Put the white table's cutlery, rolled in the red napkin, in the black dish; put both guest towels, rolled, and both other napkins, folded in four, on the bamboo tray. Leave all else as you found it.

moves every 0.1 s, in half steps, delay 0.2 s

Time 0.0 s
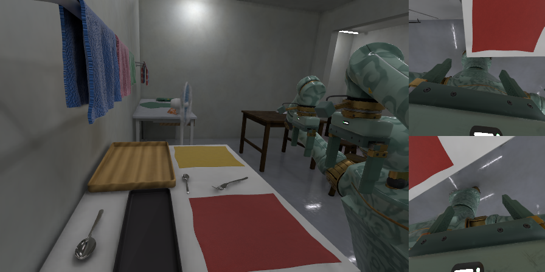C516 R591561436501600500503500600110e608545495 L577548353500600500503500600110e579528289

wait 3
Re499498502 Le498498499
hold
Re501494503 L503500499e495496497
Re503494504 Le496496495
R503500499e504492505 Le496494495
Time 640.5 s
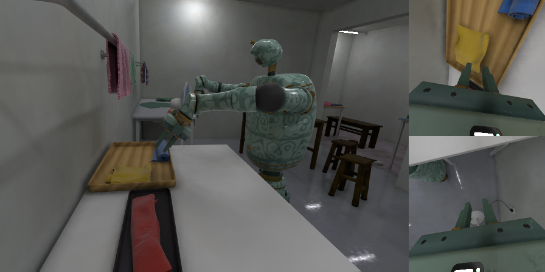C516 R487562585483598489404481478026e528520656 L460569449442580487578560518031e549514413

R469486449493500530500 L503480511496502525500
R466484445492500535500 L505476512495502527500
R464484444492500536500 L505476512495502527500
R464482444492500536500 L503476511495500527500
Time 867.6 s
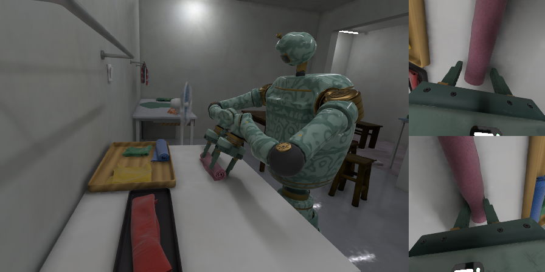C516 R508594489461591489411459480031e519546567 L518592451460591493589541520064e558553386

L500500500500500500493
hold
L500500500500500500493
hold
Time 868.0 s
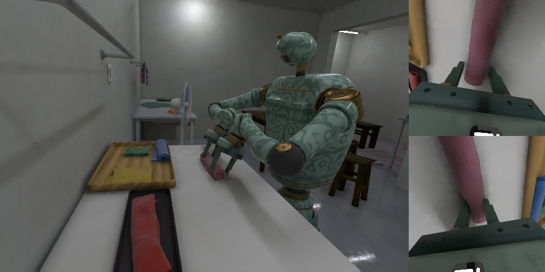C516 R508594489461591489411459480031e519546567 L518592451460591493589541520057e558553386

L502498501500500500496
hold
L500500500
hold
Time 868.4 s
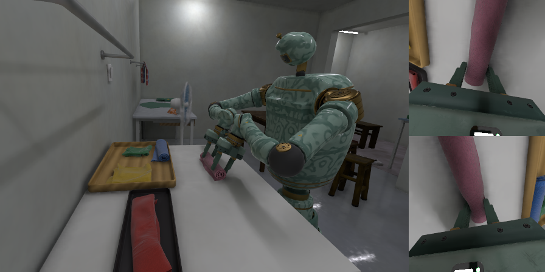C516 R508594489461591489411459480031e519546567 L518592452460591493589541520046e558553386

hold
L500500500
L500502500
L500502500
hold
L500500500
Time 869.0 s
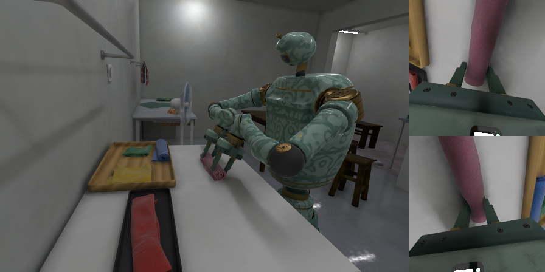C516 R508594489461591489411459480031e519546567 L518593451460591493589540520046e558553386

hold
L500500500
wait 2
L500498500500500500496
L500500500
hold
L502500501500500500496
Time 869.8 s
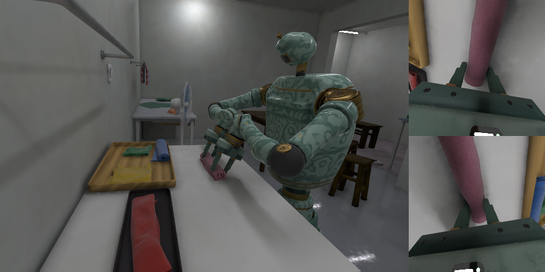C516 R508594489461591489411459480031e519546567 L518593451460591493589540520042e558553386

hold
L500498500500500500496
hold
L500500500500500500496
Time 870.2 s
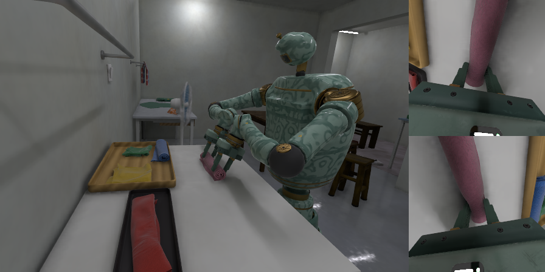C516 R508594489461591489411459480031e519546567 L518593451460591493589540520034e558553386

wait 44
L500500500
L500502500
L500502500
L500502500
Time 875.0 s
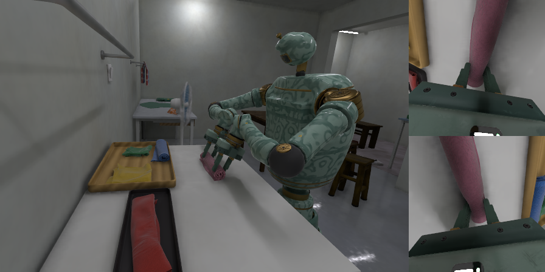C516 R508594489461591489411459480031e519546567 L517593451460591493589540520030e558553386

L498502499
hold
hold
L500502500
